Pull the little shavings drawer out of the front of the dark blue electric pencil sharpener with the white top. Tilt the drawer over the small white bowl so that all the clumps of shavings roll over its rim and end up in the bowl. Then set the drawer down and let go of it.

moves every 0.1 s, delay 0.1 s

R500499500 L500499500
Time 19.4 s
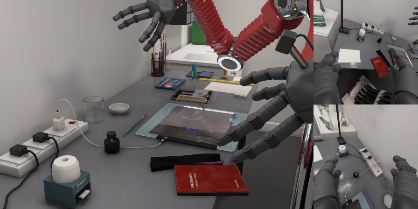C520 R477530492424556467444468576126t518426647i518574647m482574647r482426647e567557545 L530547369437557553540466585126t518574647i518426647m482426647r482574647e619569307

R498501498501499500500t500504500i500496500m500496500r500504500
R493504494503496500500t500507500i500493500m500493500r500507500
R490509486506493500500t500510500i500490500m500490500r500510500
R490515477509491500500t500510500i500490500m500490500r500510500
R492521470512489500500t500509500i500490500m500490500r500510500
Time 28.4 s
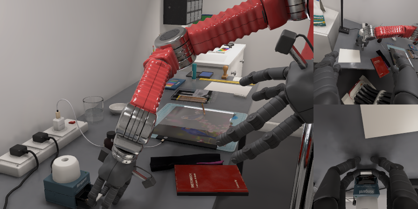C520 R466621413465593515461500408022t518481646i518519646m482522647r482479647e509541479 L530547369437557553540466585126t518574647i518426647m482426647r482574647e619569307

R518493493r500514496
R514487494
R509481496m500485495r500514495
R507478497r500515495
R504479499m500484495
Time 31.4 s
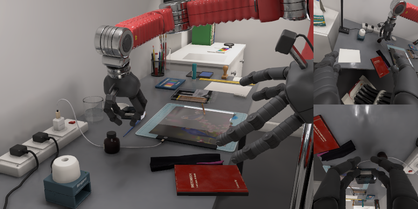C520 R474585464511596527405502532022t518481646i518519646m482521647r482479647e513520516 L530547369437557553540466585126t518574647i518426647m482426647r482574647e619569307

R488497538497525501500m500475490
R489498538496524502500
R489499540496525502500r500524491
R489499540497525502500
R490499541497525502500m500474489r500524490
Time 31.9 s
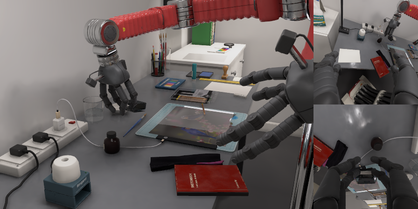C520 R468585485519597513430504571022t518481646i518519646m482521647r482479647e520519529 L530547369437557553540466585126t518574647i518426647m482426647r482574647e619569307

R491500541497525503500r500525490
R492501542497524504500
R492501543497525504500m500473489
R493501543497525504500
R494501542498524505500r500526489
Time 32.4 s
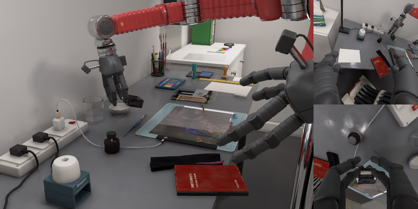C520 R463586507516599499469506595022t518481646i518519646m482521647r482479647e528517539 L530547369437557553540466585126t518574647i518426647m482426647r482574647e619569307

R495501544498525505500
R497501542498524505500m500472488
R498502542499524506500r500527489
R498502541500525506500
R499502539500524506500
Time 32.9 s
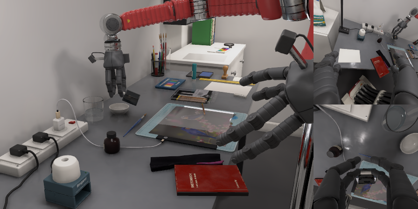C520 R460588531502600492519507598022t518481646i518519646m482521647r482479647e538514548 L530547369437557553540466585126t518574647i518426647m482426647r482574647e619569307

R500502539500524506500m500471488
R501502539501525506500r500528488
R501502537502525506500m500471487
R501502535503524507500
R502502533503524507500
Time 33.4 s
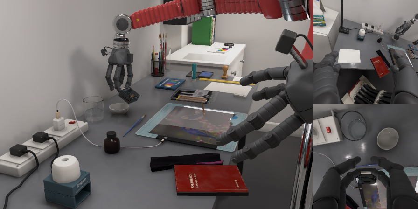C520 R460590550489599496556509582022t518481646i518519646m482521647r482479647e546510553 L530547369437557553540466585126t518574647i518426647m482426647r482574647e618569307

R502501531504523507500m500470487r500529488
R501501529505523507500
R499500527505524507500r500529487
R498500523506522506500r500530487
R497499520506520505500m500469486
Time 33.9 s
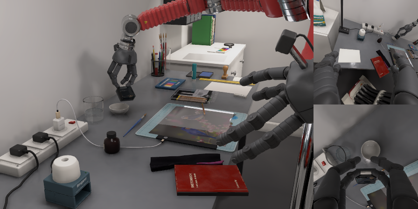C520 R459591565478597512585513552022t518481646i518519646m482521647r482479647e550508556 L530547369437557553540466585126t518574647i518426647m482426647r482574647e618569307

R497499514506517504500
R497498510505513503500
R498498504503507502500r500531487
Rr500531486
R500499500
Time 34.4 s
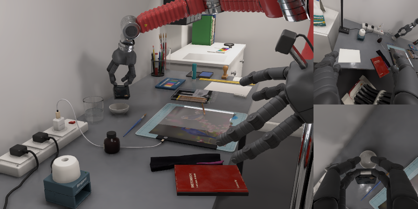C520 R458591570477595523592514536022t518481646i518519646m482521647r482479647e549508555 L530547369437557553540466585126t518574647i518426647m482426647r482574647e618569307

Rm500468485
hold
Rr500532486
hold
R501497501503501502500m500467485r500532485
R502496502507502504500
R502495503511502506500r500533485
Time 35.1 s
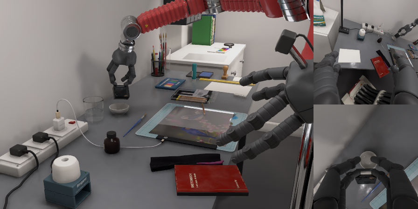C520 R458590571475593528592515535022t518481646i518519646m482521647r482479647e550508556 L530547369437557553540466585126t518574647i518426647m482426647r482574647e618569307

R502494503513503507500m500467484
R501494503514504508500
R500495503515504508500
R500496504516503508500m500466484r500534484
R500497504517503508500
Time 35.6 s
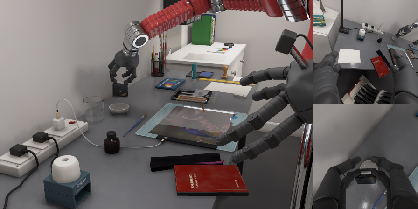C520 R458587573464575555592519534022t518481646i518519646m482521647r482479647e551507557 L530547369437557553540466585126t518574647i518426647m482426647r482574647e618569307

R500498504516504508500
R499499504516504508500m500466483
R499499503516504507500
R499501502517504507500r500535483
R500501502515503506500m500465483
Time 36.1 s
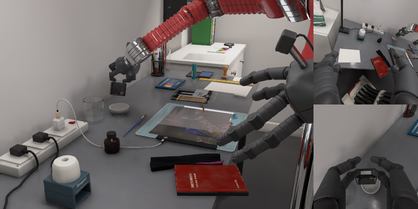C520 R457587576460553575592521534022t518481646i518519646m482521647r482479647e547513554 L530547369437557553540466585126t518574647i518426647m482426647r482574647e618569307

R500501501512503505500
R501502500510503504500e487507491
R501503498510502503500e483503489
R499501498509502503500m500465482e482499488
R500500499508502503500r500536482e483497488
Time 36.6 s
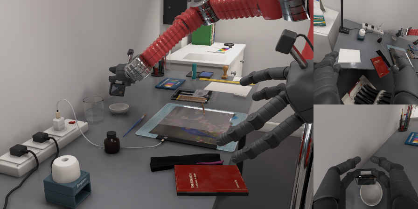C520 R457588575461534585592522534022t518481646i518519646m482521647r482479647e540516549 L530547369437557553540466585126t518574647i518426647m482426647r482574647e618569307

R501499501507502503500m500464482
R501500500507501502500e486499489
R502503498509502502500
R501503492512503504500
R504505489515504505500
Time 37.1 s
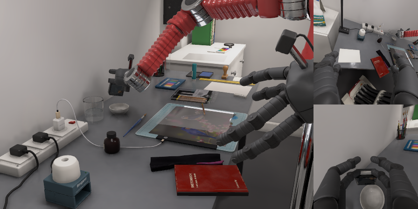C520 R457588574462517591592521534022t518481646i518519646m482521647r482479647e531518542 L530547369437557553540466585126t518574647i518426647m482426647r482574647e619569307

R504506488517504505500e476521470
R503506489517504505500
R502505488516503504500
R503504490514503503500
R503503492512503503500
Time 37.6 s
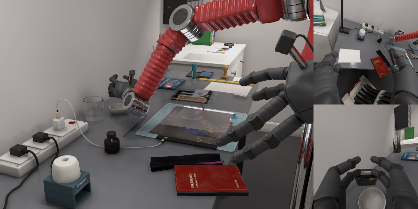C520 R459591568468486594592518534022t518481646i518519646m482521647r482479647e521530527 L530547369437557553540466585126t518574647i518426647m482426647r482574647e618569307

R502503493510502503500
R501502495508502502500
R501501497505502501500
Rm500464481r500536481
hold
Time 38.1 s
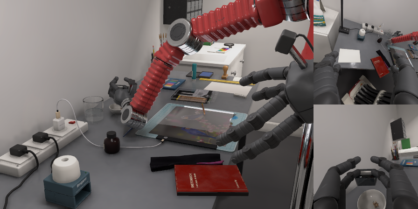C520 R459592566472474592593517533022t518481646i518519646m482521647r482479647e520538519 L530547369437557553540466585126t518574647i518426647m482426647r482574647e618569307

hold
hold
hold
hold
hold
R499496502497503499500
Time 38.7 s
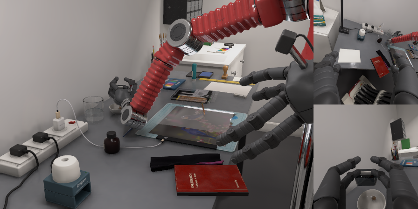C520 R459592566471474592593517533022t518481646i518519646m482521647r482479647e520538519 L530547369437557553540466585126t518574647i518426647m482426647r482574647e618569307

R498494505494506499500
R498492508490509498500
R498492509488511497500
R499491511486511497500
R500492512485511498500
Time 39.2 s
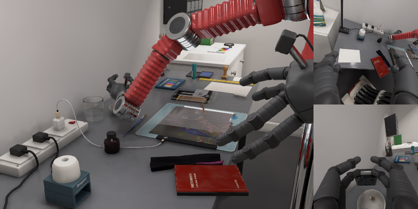C520 R458590569485490598597517517022t518481646i518519646m482521647r482479647e519531523 L530547369437557553540466585126t518574647i518426647m482426647r482574647e618569307

R500492513485511499500
R500493514485511499500
R502494515485511499500
R503494515485510500500
R503495514484510501500
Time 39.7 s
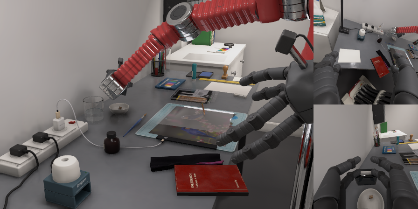C520 R459587577505518598598516492022t518481646i518519646m482521647r482479647e520525527 L530547369437557553540466585126t518574647i518426647m482426647r482574647e618569307

R504496515484510502500
R505497515484509502500
R506498516485509502500
R507498515484509503500
R507500515484509504500
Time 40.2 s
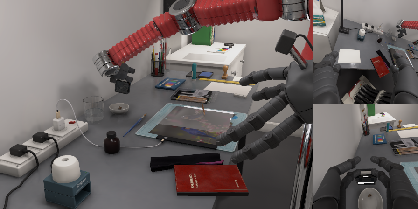C520 R462587585521546586594514470022t518481646i518519646m482521647r482479647e522521532 L530547369437557553540466585126t518574647i518426647m482426647r482574647e618569307

R508501515485509504500r500537481
R509502514484509505500
R509502514484509506500
R510503514484509506500
R510504512485508506500
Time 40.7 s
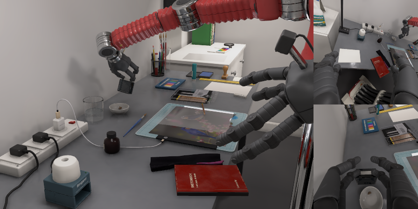C520 R466590592529571564586510450022t518481646i518519646m482521647r482479647e524519534 L530547369437557553540466585126t518574647i518426647m482426647r482574647e618569307

R511505512486508507500
R512506512486509508500
R512507511485509508500
R512508510486508509500
R511509508487508510500
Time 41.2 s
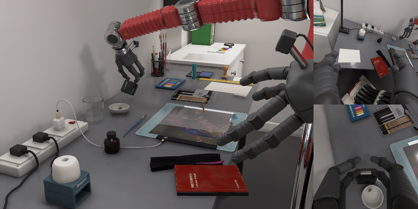C520 R473595597525590535575505434022t518481646i518519646m482521647r482479647e527520537 L530547369437557553540466585126t518574647i518426647m482426647r482574647e618569307

R512510508487509510500
R512511506487509510500
R512512505487509511500
R513513505488510512500
R512514503489510512500
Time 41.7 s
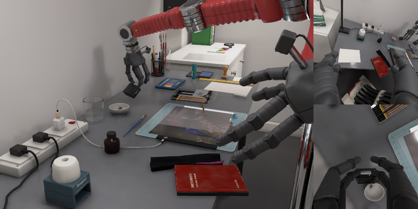C520 R478602600509599510562502421022t518481646i518519646m482521647r482479647e534522543 L530547369437557553540466585126t518574647i518426647m482426647r482574647e618569307

R510514501490509512500
R509515500490509513500
R509514499491510512500
R507512498493509510500
R505512497495507508500
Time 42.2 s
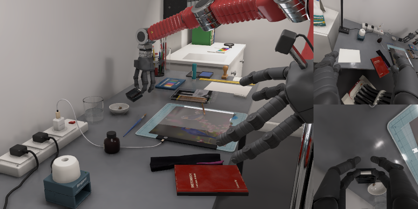C520 R482610599490599495548500412022t518481646i518519646m482521647r482479647e546520552 L530547369437557553540466585126t518574647i518426647m482426647r482574647e618569307

R503515498498504505500
R502519499499502502500
R501518500
R500515500
R500509500
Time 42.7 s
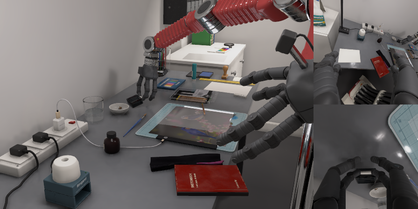C520 R483620599483598492544500410022t518481646i518519646m482521647r482479647e545527550 L530547369437557553540466585126t518574647i518426647m482426647r482574647e618569307

R501506500
hold
hold
hold
Rt500496500i500504500m500467482r500533482
